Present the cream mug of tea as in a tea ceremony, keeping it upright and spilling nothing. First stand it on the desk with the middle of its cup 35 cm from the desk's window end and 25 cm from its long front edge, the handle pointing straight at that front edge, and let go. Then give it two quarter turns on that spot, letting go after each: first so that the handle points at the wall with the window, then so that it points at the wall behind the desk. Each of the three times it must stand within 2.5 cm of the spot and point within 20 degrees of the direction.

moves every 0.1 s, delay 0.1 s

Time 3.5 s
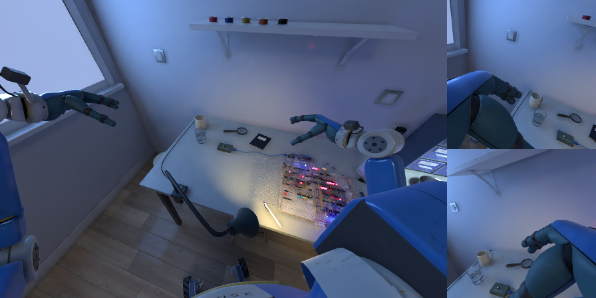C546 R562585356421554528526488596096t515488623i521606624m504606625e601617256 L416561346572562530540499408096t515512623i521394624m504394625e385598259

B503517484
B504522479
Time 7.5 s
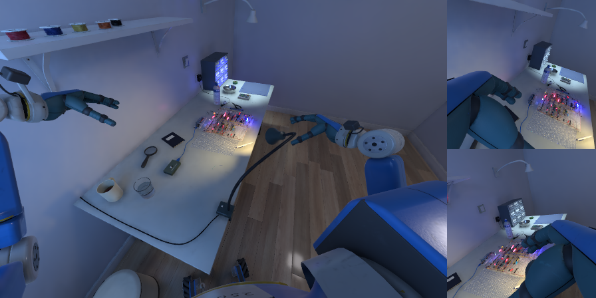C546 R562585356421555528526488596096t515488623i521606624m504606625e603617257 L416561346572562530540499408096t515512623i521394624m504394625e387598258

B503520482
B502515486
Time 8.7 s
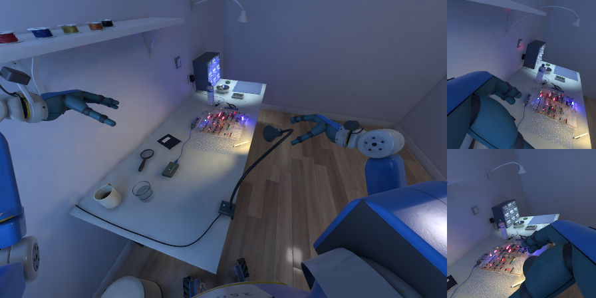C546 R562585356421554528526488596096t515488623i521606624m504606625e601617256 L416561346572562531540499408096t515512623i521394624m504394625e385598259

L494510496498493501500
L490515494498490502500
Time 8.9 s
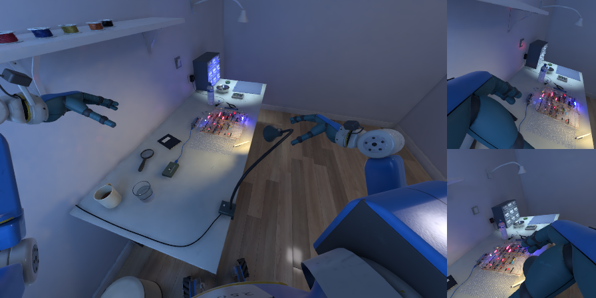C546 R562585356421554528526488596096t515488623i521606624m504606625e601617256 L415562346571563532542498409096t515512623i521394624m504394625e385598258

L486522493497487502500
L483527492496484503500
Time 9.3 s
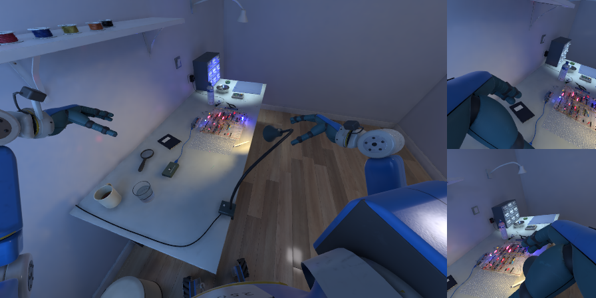C546 R562585356421554528526488596096t515488623i521606624m504606625e601617256 L409572344562567542559496419096t515512623i521394624m504394625e385602252

L481533491495480504500
L481534491494480504500
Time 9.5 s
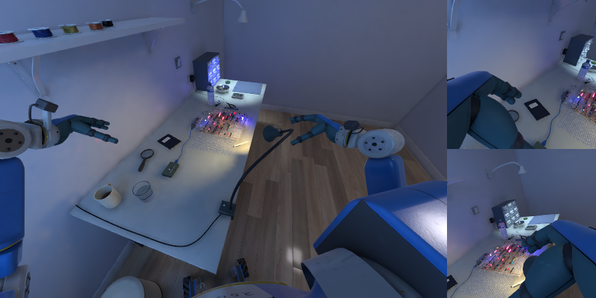C546 R562585356421554528526488596096t515488623i521606624m504606625e601617256 L405579343554570547569495428096t515512623i521394624m504394625e385605247

L481534491494480504500
L481534492494480504500
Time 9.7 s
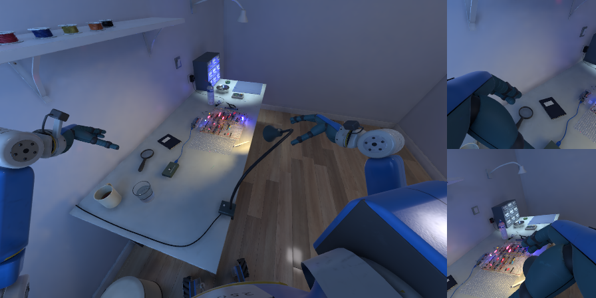C546 R562585356421554528526488596096t515488623i521606624m504606625e601617256 L401585342545573551578494438096t515512623i521394624m504394625e385607243

L481534493495480504500
L481533493495480504500
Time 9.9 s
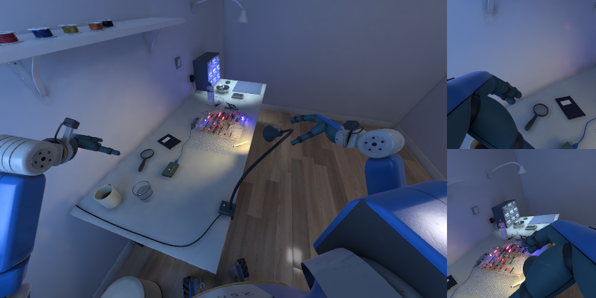C546 R562585356421554528526488596096t515488623i521606624m504606625e601617256 L396594340534577554588495452096t515512623i521394624m504394625e387610239

L480534492495480504500
L481533493495480504500
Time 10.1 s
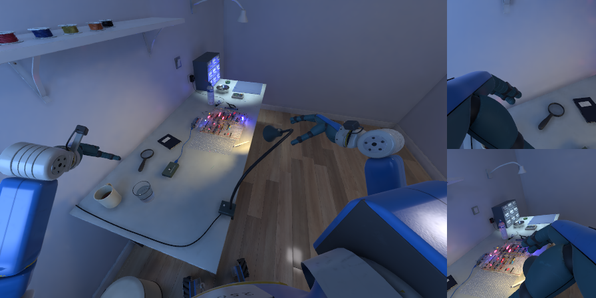C546 R562585356421554528526488596096t515488623i521606624m504606625e601617256 L393599339527579556592495462096t515512623i521394624m504394625e387611238

L481535493494480504500
L481534494494480504500
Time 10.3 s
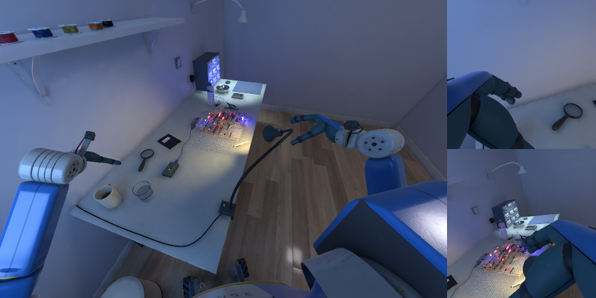C546 R562585356421554528526488596096t515488623i521606624m504606625e601617256 L388606338517581556597497475096t515512623i521394624m504394625e389613237

L481534493495480504500
L481534494495480503500e508506502
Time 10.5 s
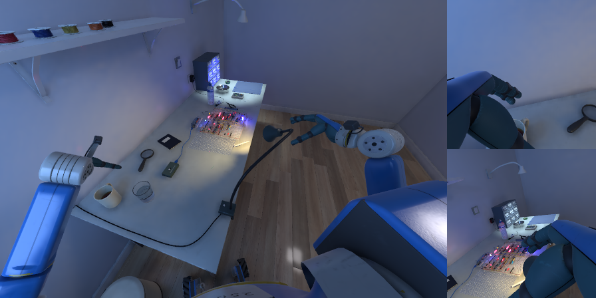C546 R562585356421554528526488596096t515488623i521606624m504606625e601617256 L384613337508584554599498488096t515512623i521394624m504394625e391615237

L481535494495480504500e507505505
L481534495494480504500e508504508
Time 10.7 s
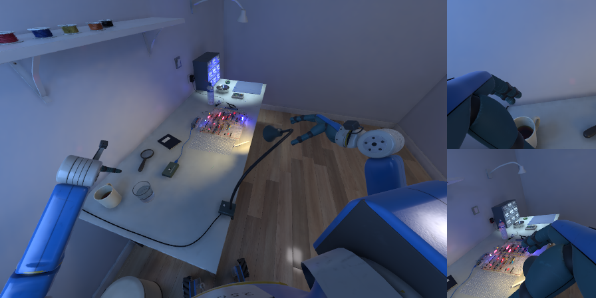C546 R562585356421554528526488596096t515488623i521606624m504606625e601617256 L380620336499586552600500502096t515512623i521394624m504394625e393616237

L481535495494480504500e511505510
L481534496495480504500e512504513
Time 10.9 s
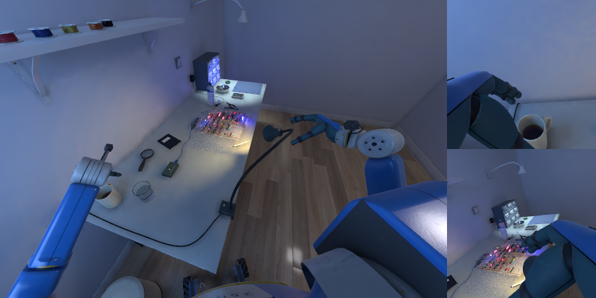C546 R562585356421554528526488596096t515488623i521606624m504606625e601617256 L375629335487588546598504519096t515512623i521394624m504394625e395618239

L481535496495480504500e512504515
L481534496495480504500e512503518
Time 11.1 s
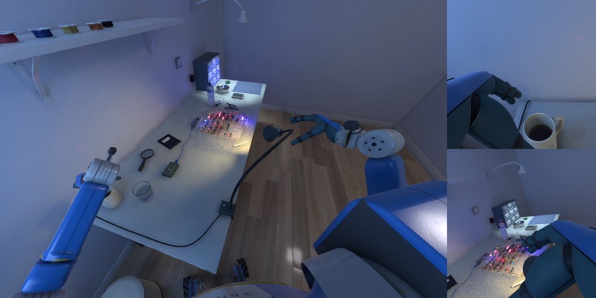C546 R562585356421554528526488596096t515488623i521606624m504606625e601617256 L372635334481588543596507528096t515512623i521394624m504394625e396618240

L481534497495480503500e512501520
L483531498495482503500
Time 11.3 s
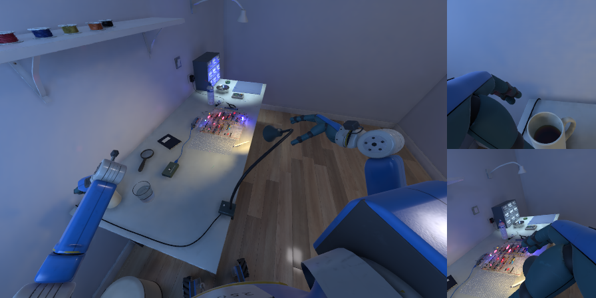C546 R562585356421554528526488596096t515488623i521606624m504606625e601617256 L368642333473589536591511541096t515512623i521394624m504394625e399619243

L486527499496485503500
L489521500497488503500
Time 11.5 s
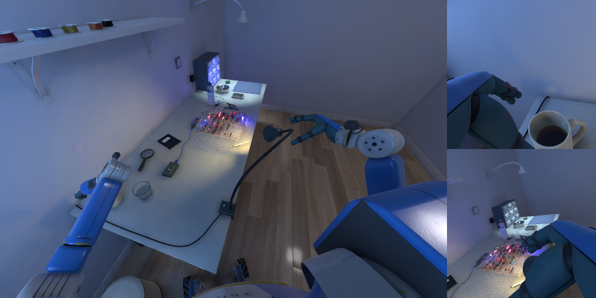C546 R562585356421554528526488596096t515488623i521606624m504606625e601617256 L364648333468590529585514551096t515512623i521394624m504394625e401619247

L492514501498492502500
L495509501499495501500
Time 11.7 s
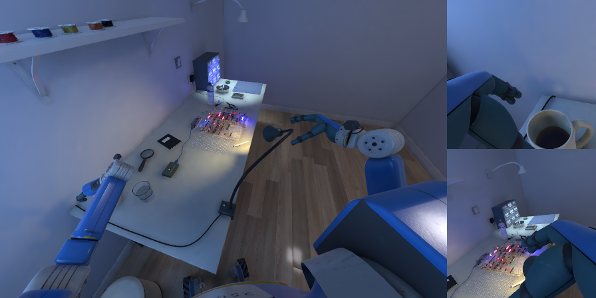C546 R562585356421554528526488596096t515488623i521606624m504606625e601617256 L362652333464590525580517557096t515512623i521394624m504394625e403618251

L498503500500497500500
hold
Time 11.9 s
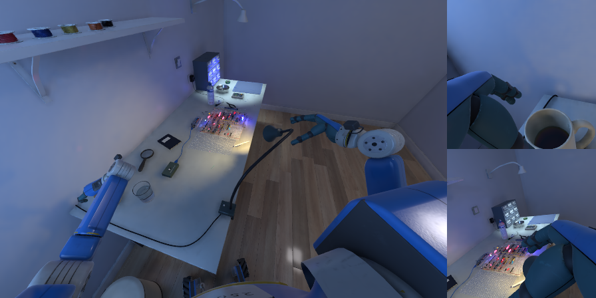C546 R562585356421554528526488596096t515488623i521606624m504606625e601617256 L362654333463590523579517559096t515512623i521394624m504394625e404618253

L500498498500500500500
hold
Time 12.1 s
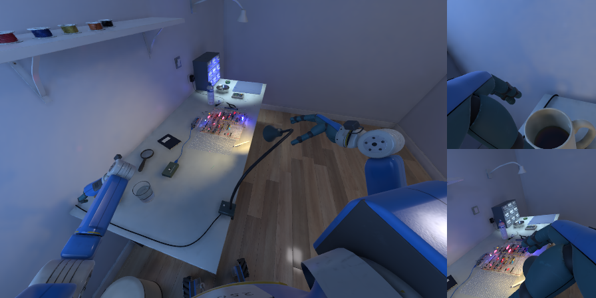C546 R562585356421554528526488596096t515488623i521606624m504606625e601617256 L362654333463590523578517560096t515512623i521394624m504394625e404618254

L499499499
L498503501500498500500t500497501i500502501m500501500
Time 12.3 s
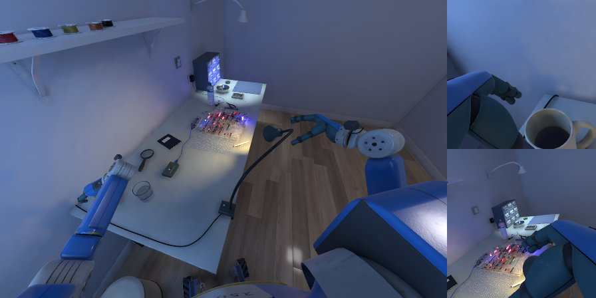C546 R562585356421554528526488596096t515488623i521606624m504606625e601617256 L362654333462590523578517560096t515512623i521394624m504394625e404618254

L495510504500494500500t500489503i500507502m500504501
L493518507500492500500t500495501i500503501m500502500
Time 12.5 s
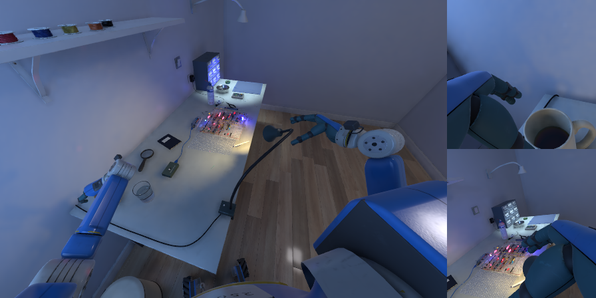C546 R562585356421554528526488596096t515488623i521606624m504606625e601617256 L361655333462590522577518561096t515510624i521396625m504394625e404618254

L490524508500491500500t500502500i500499500
L489525507500493500500
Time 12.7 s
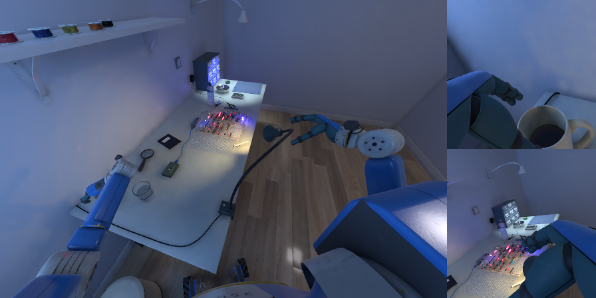C546 R562585356421554528526488596096t515488623i521606624m504606625e601617256 L359660335460590519573518566095t515506625i521398625m504396625e407615260

L490523505500495500500
L492518502
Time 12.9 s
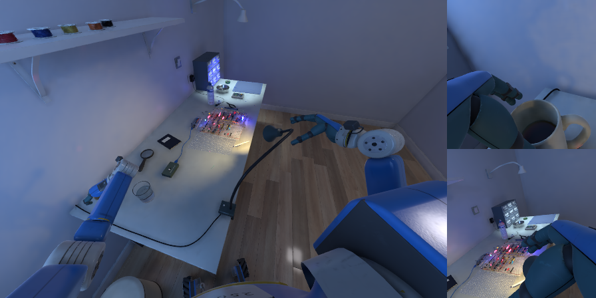C546 R562585356421554528526488596096t515488623i521606624m504606625e601617255 L357664336460590518570518569096t515509624i521397625m504396625e408614263

L494512501
L496506500501500500500
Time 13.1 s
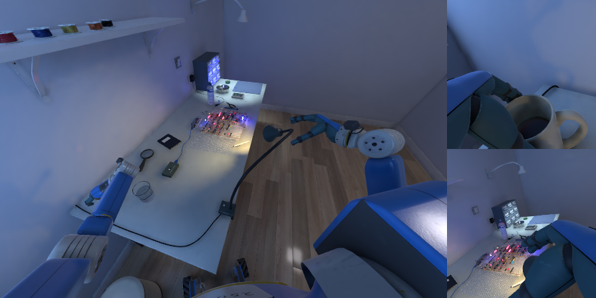C546 R562585356421554528526488596096t515488623i521606624m504606625e601617255 L356668337460590517570518570096t515510624i521397625m504396625e409613266

hold
hold
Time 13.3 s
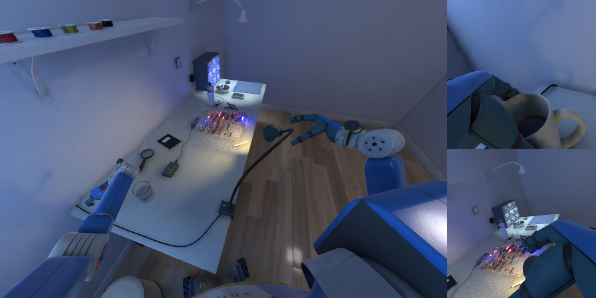C546 R562585356421554528526488596096t515488623i521606624m504606625e601617256 L355669337459590518569518570096t515510624i521397625m504396625e410612267

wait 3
L499498498i500498499
L499497498
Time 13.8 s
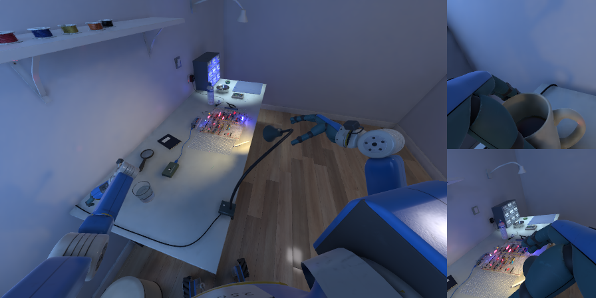C546 R562585356421554528526488596096t515488623i521606624m504606625e601617256 L355669337460590518570517570096t515510624i521397625m504396625e410612267

hold
hold
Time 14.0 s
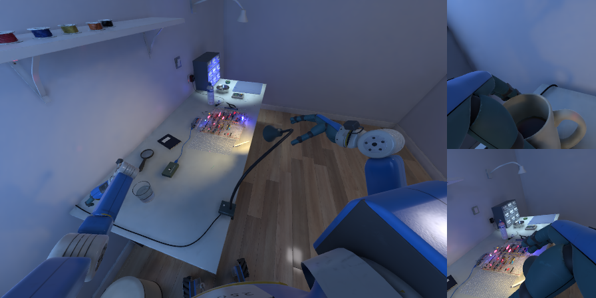C546 R562585356421554528526488596096t515488623i521606624m504606625e601617256 L355669337459590518570517570096t515510624i521398625m504396625e409612266

Li500496499
hold
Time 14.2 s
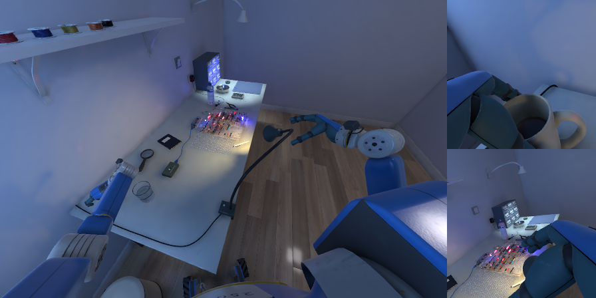C546 R562585356421554528526488596096t515488623i521606624m504606625e601617256 L355669337460590518570517570096t515510624i521399626m504396625e409612267

Lt500493501i500497499m500505500
L500499499i500499500
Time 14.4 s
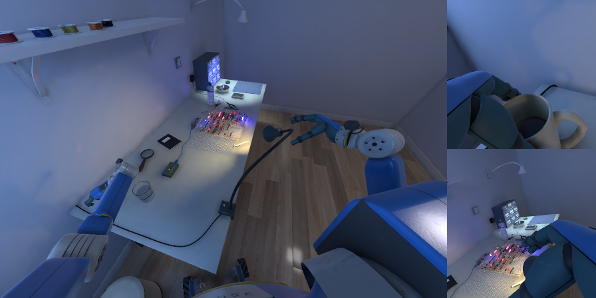C546 R562585356421554528526488596096t515488623i521606624m504606625e601617256 L355669337460590518570517570096t515510624i521397625m504396625e409612266

Lm500505500
Lt500496500m500505500
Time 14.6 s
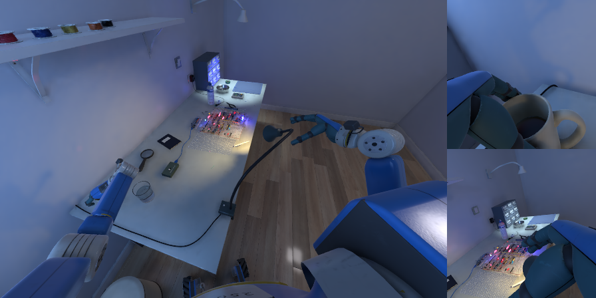C546 R562585356421554528526488596096t515488623i521606624m504606625e601617256 L355669337460590518570517570092t515504625i521396625m504400625e409612266

Lm500505500
Lt500497500m500505500
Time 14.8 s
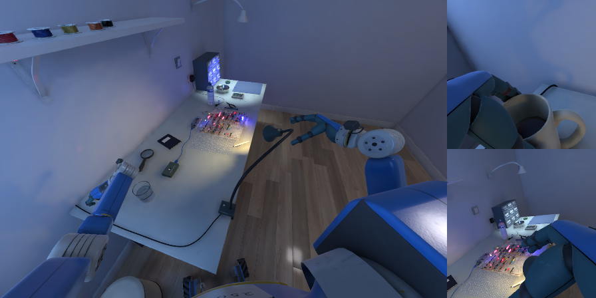C546 R562585356421554528526488596096t515488623i521606624m504606625e601617256 L355669337460590518570517570088t515502625i521396625m504402625e409612267

Lt500502500m500505500
Lm500505500
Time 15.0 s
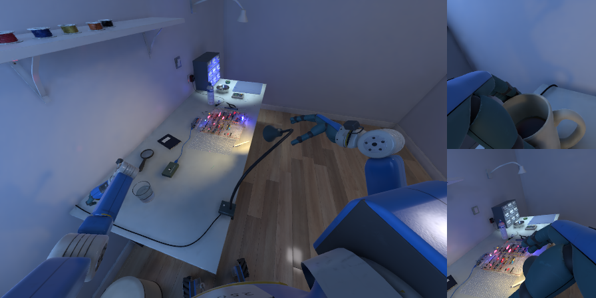C546 R562585356421554528526488596096t515488623i521606624m504606625e601617256 L355669337460590518570517570085t515501625i521396625m504406625e409612266

Lm500505500
Lt500501500m500505500
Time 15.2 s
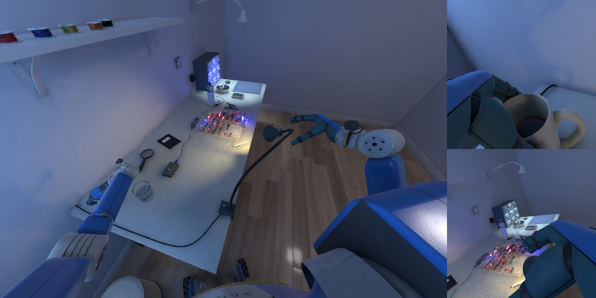C546 R562585356421554528526488596096t515488623i521606624m504606625e601617256 L355669337460590518570517570086t515503625i521396625m504409625e409612267

Lt500501500m500505500
Lt500498500i500504501m500501500
Lt500489501i500509502m500503499
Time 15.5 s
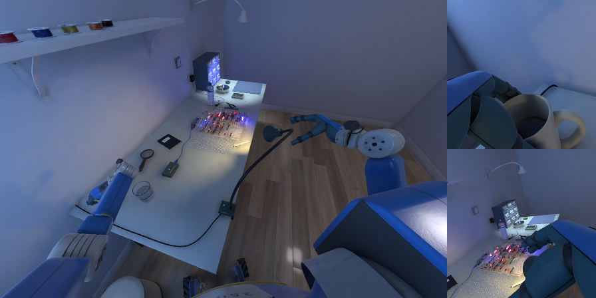C546 R562585356421554528526488596096t515488623i521606624m504606625e601617256 L355669337459590518570518570085t515504625i521396625m504412625e409612267

Lt500479501i500515503m500506499
Lt501474500i499516503m500509499
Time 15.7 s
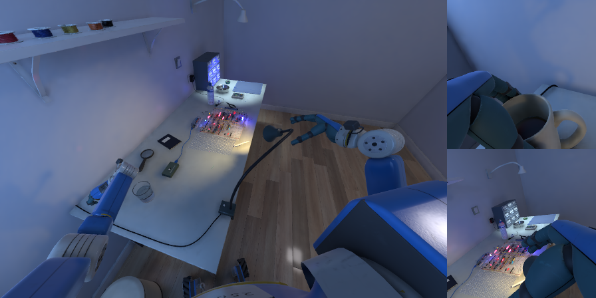C546 R562585356421554528526488596096t515488623i521606624m504606625e601617256 L355669337460590518570517570080t515501625i521401626m504412625e409612267

Lm500510499
Lt501475499i500513501m500511498
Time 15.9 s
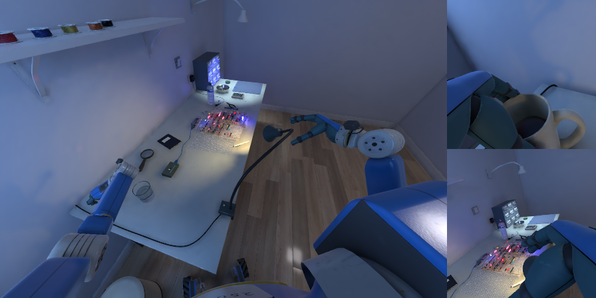C546 R562585356421554528526488596096t515488623i521606624m504606625e601617256 L355669337460590518570517570076t515499625i521405627m504412625e409612266

Li500514501
Lt500474499m500510499
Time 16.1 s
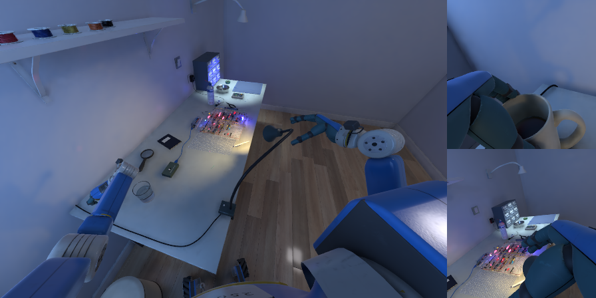C546 R562585356421554528526488596096t515488623i521606624m504606625e601617256 L355669337460590518570517570076t516499625i521405627m504413625e409612267

Li500510501
hold
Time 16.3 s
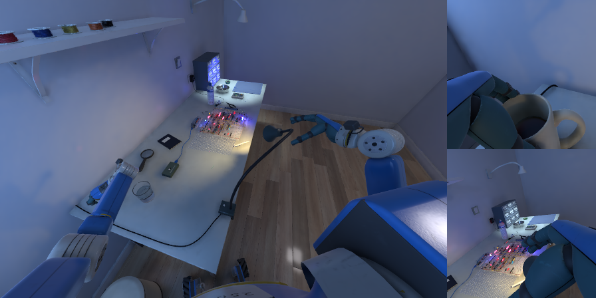C546 R562585356421554528526488596096t515488623i521606624m504606625e601617256 L355669337460590518570517570074t516499625i521408627m504413625e409612266

L500498499
L500493499
